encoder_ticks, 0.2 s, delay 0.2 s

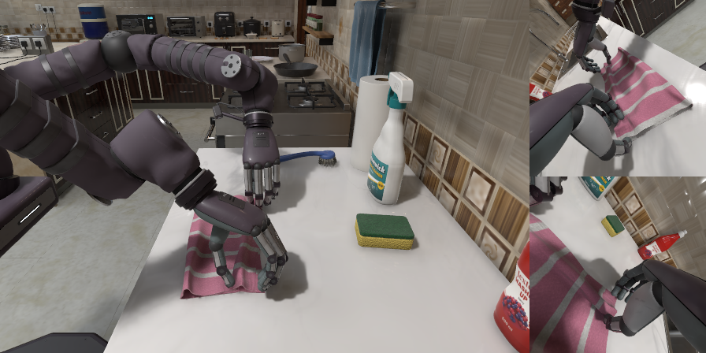R joints -10 39 2 112 -111 37 98, 680 -110 928, 8 -26 -96, 100 4 7, 35, tips 15 17 140, 21 66 140, 4 66 141, -13 67 136, -27 69 121. L joints 31 62 62 76 -42 64 -59, 682 139 926, 0 4 -100, -6 100 4, 34, tips 15 -17 139, 21 -66 140, 4 -66 140, -12 -67 136, -27 -70 121. Torso joints 537. Camera 714 -488 1306, -1 88 -47, 100 0 -1
1934,2496,2072,3325,789,2467,3162,35,15,17,140,21,66,140,4,66,141,-13,67,136,-27,69,121,2396,2756,2757,2908,1570,2782,1378,34,15,-17,139,21,-66,140,4,-66,140,-12,-67,136,-27,-70,121,537

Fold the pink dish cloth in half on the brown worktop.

1938,2503,2071,3318,778,2466,3170,31,17,20,139,21,66,140,4,66,141,-13,67,136,-27,69,120,2399,2756,2755,2907,1569,2786,1374,33,15,-17,139,21,-65,140,3,-66,140,-12,-67,136,-28,-70,121,537
